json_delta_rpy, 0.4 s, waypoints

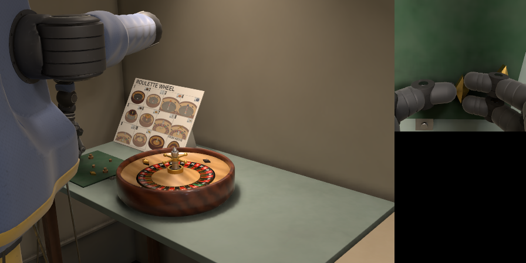R 745 177 5, -11 5 -99, -88 46 12, 7, tips 0 -16 158, 15 13 160, -15 14 160. Base. Camera -903 -731 716, 93 22 -31, 22 -98 -3

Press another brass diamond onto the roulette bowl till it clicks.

{"arm": {"position": {"x": 0.2, "y": 0.1, "z": -0.2}, "grip": 0.02, "thumb": {"thumb_x": 0.0, "thumb_y": 1.3, "thumb_z": -1.1}, "index": {"index_x": 0.0, "index_y": -1.6, "index_z": -0.9}, "middle": {"middle_x": 0.0, "middle_y": -2.0, "middle_z": -0.9}}}
